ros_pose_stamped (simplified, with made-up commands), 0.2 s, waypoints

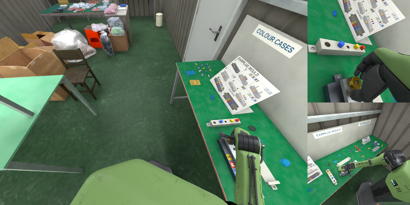R 455 -328 79, -3 -19 -98, 94 -33 4, 32, tips 15 23 125, 24 70 126, 6 71 125, -10 40 66. Base. Camera 117 28 691, 54 23 -81, 39 -92 0
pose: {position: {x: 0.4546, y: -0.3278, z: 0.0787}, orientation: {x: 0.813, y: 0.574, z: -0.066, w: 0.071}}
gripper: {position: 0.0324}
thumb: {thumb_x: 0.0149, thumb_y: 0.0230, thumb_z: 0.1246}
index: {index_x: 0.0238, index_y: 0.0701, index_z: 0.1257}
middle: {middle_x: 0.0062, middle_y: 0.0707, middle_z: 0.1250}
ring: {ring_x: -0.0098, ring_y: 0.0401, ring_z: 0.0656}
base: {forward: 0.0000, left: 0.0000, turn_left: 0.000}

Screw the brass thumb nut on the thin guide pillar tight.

pose: {position: {x: 0.4549, y: -0.3269, z: 0.0771}, orientation: {x: 0.791, y: 0.601, z: -0.079, w: 0.084}}
gripper: {position: 0.0242}
thumb: {thumb_x: 0.0149, thumb_y: 0.0279, thumb_z: 0.1245}
index: {index_x: 0.0238, index_y: 0.0642, index_z: 0.1257}
middle: {middle_x: 0.0062, middle_y: 0.0668, middle_z: 0.1250}
ring: {ring_x: -0.0099, ring_y: 0.0406, ring_z: 0.0649}
